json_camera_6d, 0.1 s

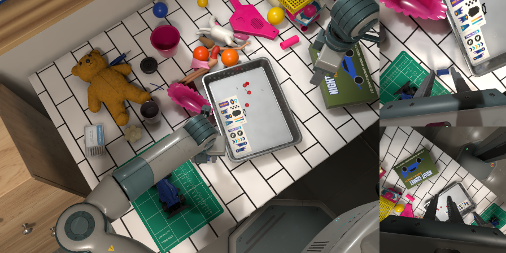R 329 -132 917, 7 32 95, -46 85 -25, 27. L 42 99 1109, 7 32 94, 100 0 -8, 52. Camera 1099, -7 -32 -94
{"right": {"position": [0.329, -0.132, 0.917], "rotation": [0.885, 0.417, -0.205, -0.459, 0.851, -0.253], "gripper": 0.027}, "left": {"position": [0.042, 0.099, 1.109], "rotation": [0.027, -0.946, 0.322, 0.997, 0.003, -0.076], "gripper": 0.052}}

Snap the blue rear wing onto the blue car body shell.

{"right": {"position": [0.330, -0.132, 0.917], "rotation": [0.885, 0.417, -0.206, -0.460, 0.852, -0.252], "gripper": 0.027}, "left": {"position": [0.043, 0.098, 1.109], "rotation": [0.027, -0.946, 0.322, 0.997, 0.003, -0.076], "gripper": 0.000}}
